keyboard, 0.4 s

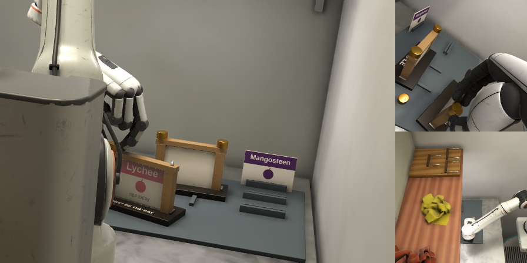R -129 412 1337, 4 100 -2, 98 -4 -20, 28, tips 21 42 176, 34 91 178, 9 91 178, -14 58 94, -30 56 84. Base. Camera 563, 3 27 96, 99 -12 0

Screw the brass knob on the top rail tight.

> d1 f1 s1 q42 x1
